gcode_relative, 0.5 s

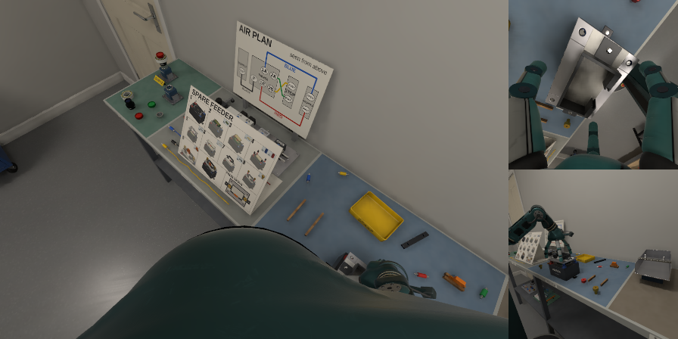R 103 -310 988, -1 0 -100, -62 78 1, 148, tips 0 -85 153, 73 42 153, -72 42 152. Base. Camera 97 -11 1688, 51 -8 -86, -16 -99 0

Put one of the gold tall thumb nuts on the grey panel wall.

G91 G1 X1.1 Y-15.1 Z42.8 A-9.3 B0.2 C4.8 S125.8
M100 (thumb) 0.0 12.7 -0.8
M100 (index) -11.6 -6.6 -0.9
M100 (middle) 12.8 -7.0 0.3
